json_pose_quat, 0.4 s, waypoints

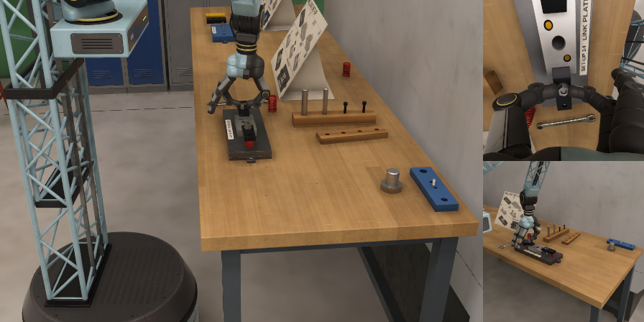R 480 36 67, -6 1 -100, -100 2 6, 13, tips 0 -20 158, 30 95 176, 0 16 160, -30 96 176. Base. Camera 517 -1674 775, -2 88 -47, 100 2 -1
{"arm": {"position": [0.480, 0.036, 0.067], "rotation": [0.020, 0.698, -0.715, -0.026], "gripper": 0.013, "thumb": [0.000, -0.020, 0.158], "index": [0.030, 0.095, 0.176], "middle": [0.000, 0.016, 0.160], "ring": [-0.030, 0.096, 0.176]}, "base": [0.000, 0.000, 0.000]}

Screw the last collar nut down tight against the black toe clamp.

{"arm": {"position": [0.478, 0.038, 0.065], "rotation": [0.023, 0.651, -0.759, -0.030], "gripper": 0.000, "thumb": [0.000, 0.000, 0.146], "index": [0.030, 0.094, 0.176], "middle": [0.000, -0.013, 0.139]}}
